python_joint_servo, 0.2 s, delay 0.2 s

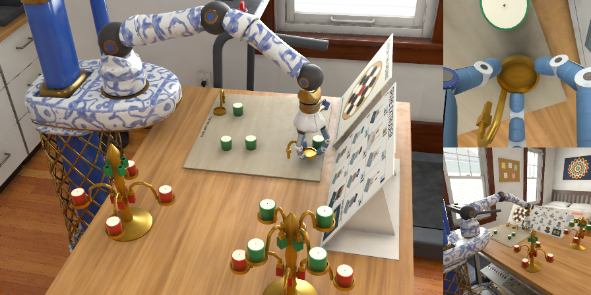R joints -5 70 -29 54 32 62 33, 678 -83 44, 1 0 -100, 57 -82 0, 41, tips 0 -27 146, 25 15 146, -25 14 146. Torso joints 574. Base. Camera 832 -1457 1050, -24 78 -58, 97 25 -6
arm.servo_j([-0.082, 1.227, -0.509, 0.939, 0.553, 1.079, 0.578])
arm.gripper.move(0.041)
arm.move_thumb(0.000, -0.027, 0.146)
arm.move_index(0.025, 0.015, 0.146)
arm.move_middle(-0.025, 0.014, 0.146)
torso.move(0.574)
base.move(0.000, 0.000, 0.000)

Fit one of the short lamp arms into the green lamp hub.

arm.servo_j([-0.110, 1.011, -0.624, 1.303, 0.620, 1.017, 0.677])
arm.gripper.move(0.026)
arm.move_thumb(0.000, -0.011, 0.140)
arm.move_index(0.007, 0.003, 0.137)
arm.move_middle(-0.007, 0.004, 0.138)
